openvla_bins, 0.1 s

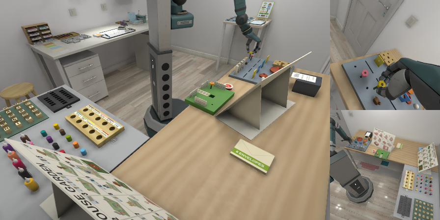R 621 -420 1251, 3 79 62, 94 20 -29, 15, tips 15 29 124, 24 58 125, 6 60 125. Base. Camera 1357, -2 -79 -62

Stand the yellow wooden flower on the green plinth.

119 131 113 128 134 133 3 128 128 128 128 128 128 128 128 128 128 128 128
